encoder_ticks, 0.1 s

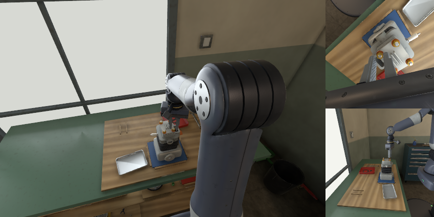R joints 4 22 90 0 68 17, 468 -28 246, -1 0 -100, 36 93 0, 18. Torso joints 543. Base. Camera 23 133 758, 73 -18 -65, -24 -97 0
2094,2303,3074,2048,2818,2243,18,543,0,0,2048

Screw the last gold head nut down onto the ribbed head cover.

2092,2303,3077,2046,2814,1915,18,543,0,0,2048
